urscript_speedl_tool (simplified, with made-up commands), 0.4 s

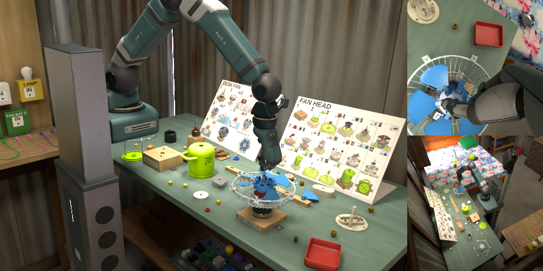R 160 432 956, -25 80 54, 34 60 -72, 0, tips 51 36 121, 20 41 116, 5 40 64. Base. Camera 615, 0 33 94, 100 0 0

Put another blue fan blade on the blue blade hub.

speedl(in_tool([0.013, 0.052, 0.002, 0.00, 0.05, 0.07]), a=5)
rq_move(255)
set_thumb([0.000, 0.000, 0.000])
set_index([0.000, 0.000, 0.000])
set_middle([0.000, 0.000, 0.000])
set_base([0.000, 0.000, 0.000])
